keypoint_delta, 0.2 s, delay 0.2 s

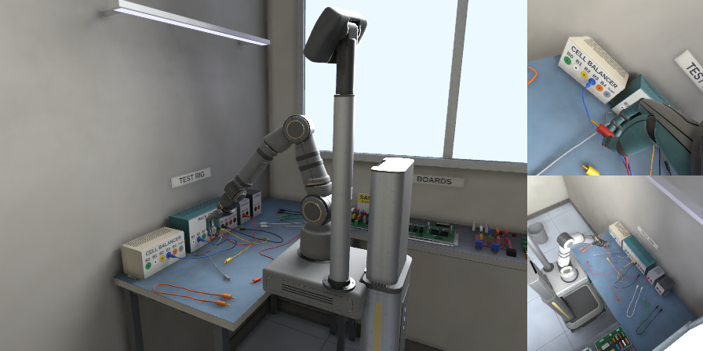R -197 502 1202, -1 100 -4, -78 2 63, 6, tips 13 30 104, 17 49 105, 3 48 104. Base. Camera 625, 0 22 98, 100 2 0

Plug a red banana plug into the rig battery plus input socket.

R523446553508500508530501511t502520492i500486494m500495497 B500500500
